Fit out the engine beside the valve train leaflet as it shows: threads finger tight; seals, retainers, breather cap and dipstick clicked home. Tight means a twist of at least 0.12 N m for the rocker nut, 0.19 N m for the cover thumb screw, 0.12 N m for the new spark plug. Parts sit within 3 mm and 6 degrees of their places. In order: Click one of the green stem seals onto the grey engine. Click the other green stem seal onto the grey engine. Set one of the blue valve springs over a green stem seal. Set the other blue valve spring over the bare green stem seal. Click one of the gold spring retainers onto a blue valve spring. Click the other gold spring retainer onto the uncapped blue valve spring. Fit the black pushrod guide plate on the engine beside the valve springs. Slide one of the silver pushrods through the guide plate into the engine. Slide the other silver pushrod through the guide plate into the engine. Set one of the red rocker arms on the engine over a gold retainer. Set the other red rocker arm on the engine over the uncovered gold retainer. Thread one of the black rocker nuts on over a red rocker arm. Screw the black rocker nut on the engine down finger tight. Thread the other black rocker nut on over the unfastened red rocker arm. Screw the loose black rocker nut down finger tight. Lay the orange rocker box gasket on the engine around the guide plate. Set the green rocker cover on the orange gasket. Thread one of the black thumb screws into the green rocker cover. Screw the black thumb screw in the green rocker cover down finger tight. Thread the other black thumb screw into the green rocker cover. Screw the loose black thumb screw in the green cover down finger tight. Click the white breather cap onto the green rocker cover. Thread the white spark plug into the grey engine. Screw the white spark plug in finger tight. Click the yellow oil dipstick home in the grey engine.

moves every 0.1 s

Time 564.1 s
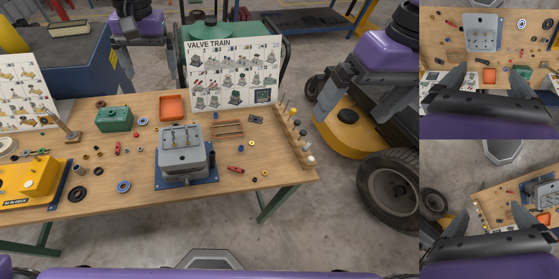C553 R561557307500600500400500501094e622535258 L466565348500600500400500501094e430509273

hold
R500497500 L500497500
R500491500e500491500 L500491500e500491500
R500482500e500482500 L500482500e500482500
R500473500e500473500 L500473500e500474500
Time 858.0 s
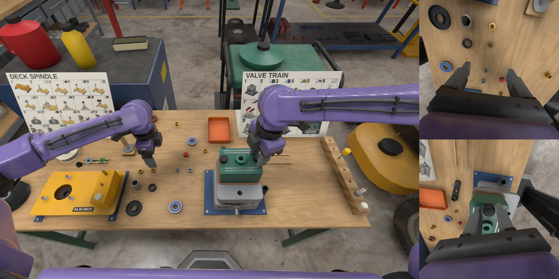C553 R537620322500600500543500410034e606537284 L449647341500600500499500600080e387581286

R500500500500423501500e512526505
R500500500500423500500
R500500500500423500500
R500500500500423500500e509524504
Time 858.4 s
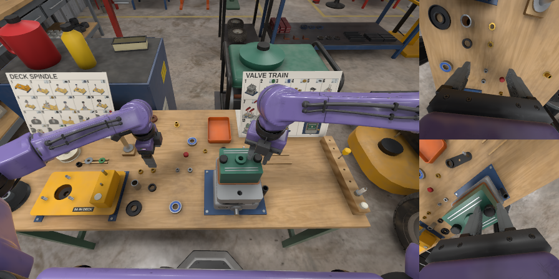C553 R537620323500600500596500472034e610545285 L449647341500600500499500600080e387581286

R500500500500423500500
R500500500500423500500
R501500500500422501500
R500500500500422501500e506522502
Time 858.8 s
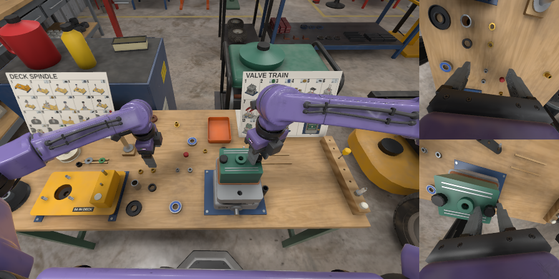C553 R537620323500600500585500552034e612551286 L449647341500600500499500600080e387581286

R500500500500424501500
R500500500500434500500
R500500500500448500500
R500500500500467500500
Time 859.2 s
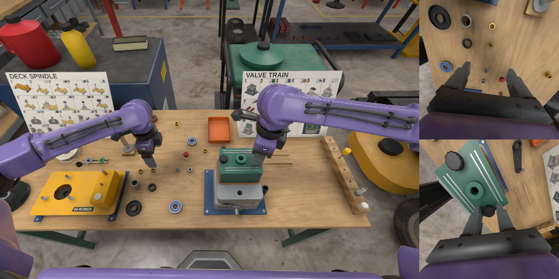C553 R537620323500600500527500596034e613557287 L449647341500600500499500600080e387581286

hold
R500500500500493500500
R500500500500498500466
hold
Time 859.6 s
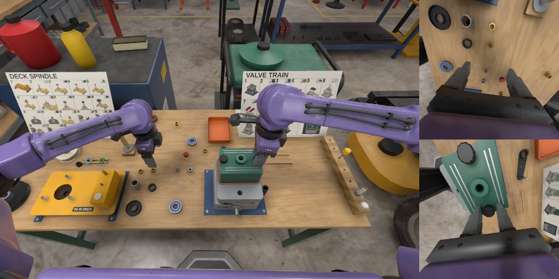C553 R537620322500600500512500599024e613557287 L449647341500600500499500600080e387581286

hold
hold
R500500500500501500500
R500501500500508500500
R500501500500518500500e500499500
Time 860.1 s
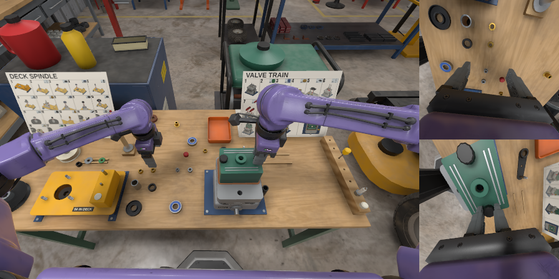C553 R537620323500600500516500599024e613557287 L449647341500600500499500600080e387581286

R500501500500537500500
R500501500500555500500
R500501500500568500500e497484498
R500501500500574500500
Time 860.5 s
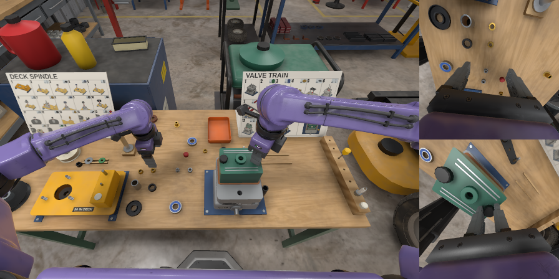C553 R537620323500600500567500574024e613554287 L449647341500600500499500600080e387581286

R500501500500576500500
R500501500500577500500e495481497
R500501500500577500500
R500501500500578500500
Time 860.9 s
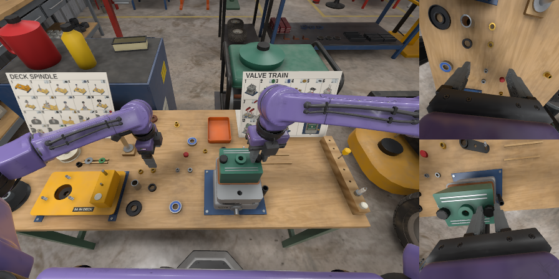C553 R537620323500600500600500501024e611548286 L449647341500600500499500600080e387581286

R500501499500578500500e491479497
R499501499500578500500
R499501499500577500500
R499501500499577500500e488477496
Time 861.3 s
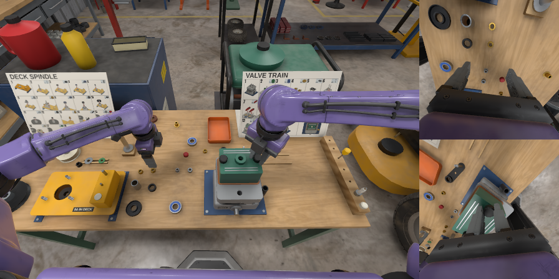C553 R537620323500600500568500426024e608541284 L449647341500600500499500600080e387581286

R499501500499577500500
R499501500499578500500e486476495
R499501500500578500500
R499501500500578500500e482473493
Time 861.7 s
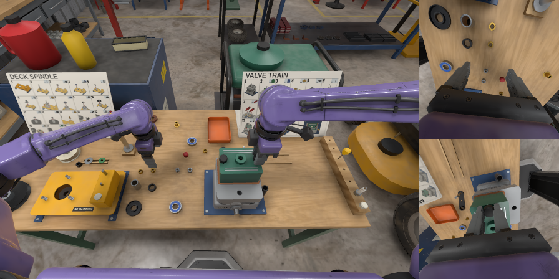C553 R537620323500600500490500400024e604533283 L449647341500600500499500600080e387581286

R499501500500577500500
R499501500500577500500e477473492
R499501500500577500500
R499501501500578500500
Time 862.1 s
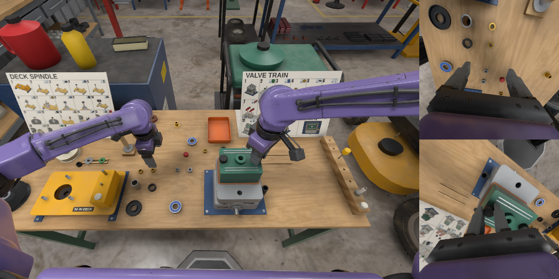C553 R537620322500600500420500440024e597524280 L449647341500600500499500600080e387581286

R499500501500578500500e468472489
R499500501500578500500
R499500501500577500500
R499500501500573500500e463477488
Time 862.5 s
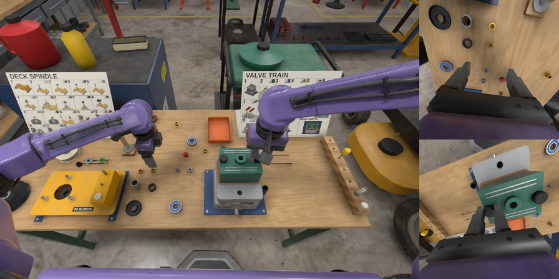C553 R537620322500600500402500520024e586515276 L449647341500600500499500600080e387581286

R499500501500554500500
hold
R500500501501513500500
hold
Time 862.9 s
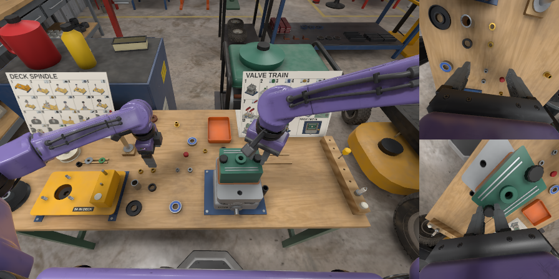C553 R537620322500600500416500554024e580511274 L449647341500600500499500600080e387581286

hold
hold
R500500501500500500510
hold
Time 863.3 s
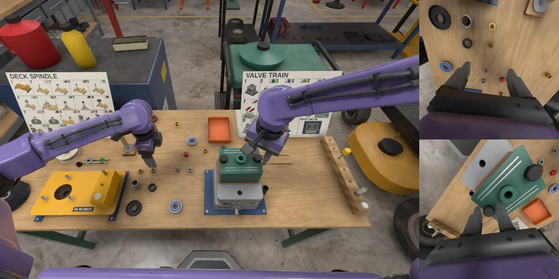C553 R537620323500600500416500555034e579511274 L449647341500600500499500600080e387581286

R500500500500496500500
R500500500500477500500
R500500499500454500500e526514508
R500500499500436501500
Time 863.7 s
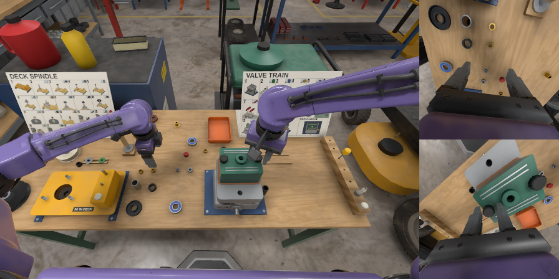C553 R537620322500600500404500530034e582513275 L449647341500600500499500600080e387581286

R500500500500427501500
R501500501500424500500e537528513
R500500501501423500500
R500500501501423500500
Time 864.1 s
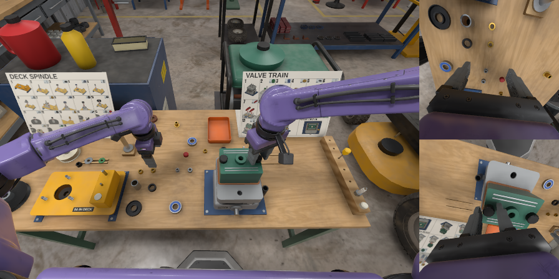C553 R537620322500600500413500450034e594521279 L449647341500600500499500600080e387581286

R500500500500423500500e528530510
R500500500500423500500
R501500500500423500500e523531509
R501500500500423500500
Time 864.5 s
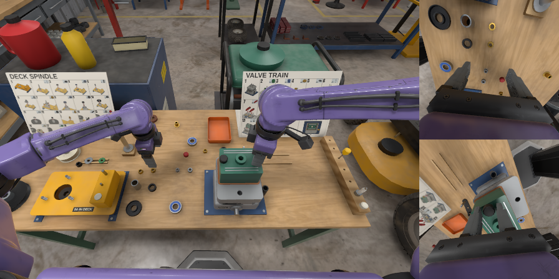C553 R537620322500600500479500402034e602530282 L449647341500600500499500600080e387581286

R500501500500423500500
R500500500501423500500e515528507
R500500500501423500500
R500500500501423500500
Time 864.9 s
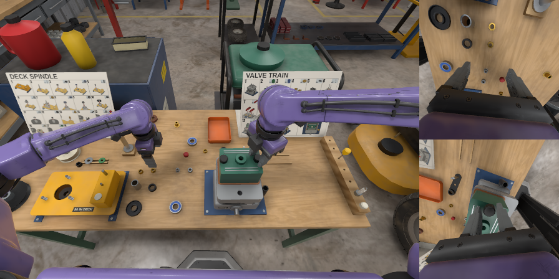C553 R537620322500600500558500419034e607539284 L449647341500600500499500600080e387581286

R501500500500423500500e511525505
R500500500500423500500
R500500500500423500500
R500500500500423500500e508524504
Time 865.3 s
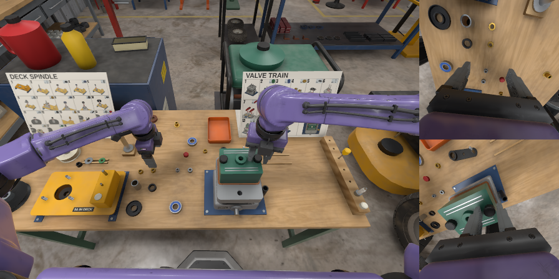C553 R537620322500600500599500489034e610546285 L449647341500600500499500600080e387581286

R500500500500423500500
R501500500500423500500
R501501500500423500500
R500501500500422500500e506522502
